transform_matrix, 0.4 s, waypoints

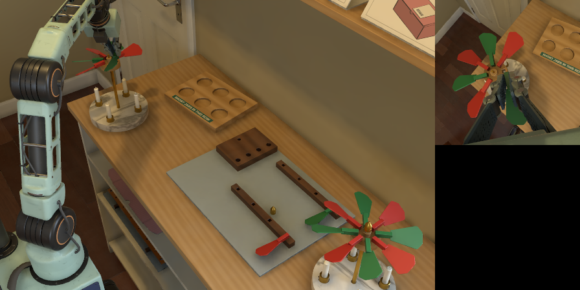R 443 436 1136, 31 38 -87, 79 -62 1, 9. Base. Camera -91 -937 2019, 41 62 -67, 83 -56 -2
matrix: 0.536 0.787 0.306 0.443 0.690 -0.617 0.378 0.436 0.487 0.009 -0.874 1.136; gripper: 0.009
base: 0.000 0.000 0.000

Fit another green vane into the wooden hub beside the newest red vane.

matrix: 0.528 0.792 0.307 0.416 0.711 -0.609 0.351 0.455 0.465 0.033 -0.885 1.121; gripper: 0.001
